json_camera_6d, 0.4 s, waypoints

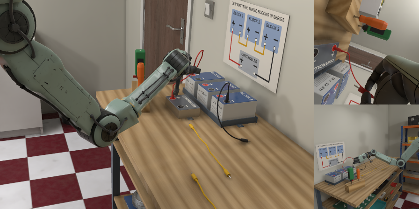R 145 -140 1506, 72 9 68, -62 -36 70, 0, tips 23 43 128, 25 67 130, 8 54 75, -14 53 67. Base. Camera 1530, 4 -91 -40
{"arm": {"position": [0.145, -0.140, 1.506], "rotation": [-0.308, 0.929, 0.206, -0.616, -0.360, 0.701], "gripper": 0.000, "thumb": [0.023, 0.043, 0.128], "index": [0.025, 0.067, 0.130], "middle": [0.008, 0.054, 0.075], "ring": [-0.014, 0.053, 0.067]}, "base": [0.000, 0.000, 0.000]}

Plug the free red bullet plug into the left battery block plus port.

{"arm": {"position": [0.157, -0.134, 1.496], "rotation": [-0.313, 0.926, 0.212, -0.596, -0.366, 0.715], "gripper": 0.000, "thumb": [0.025, 0.051, 0.124], "index": [0.027, 0.058, 0.125], "middle": [0.008, 0.054, 0.075], "ring": [-0.014, 0.052, 0.067]}, "base": [0.000, 0.000, 0.022]}
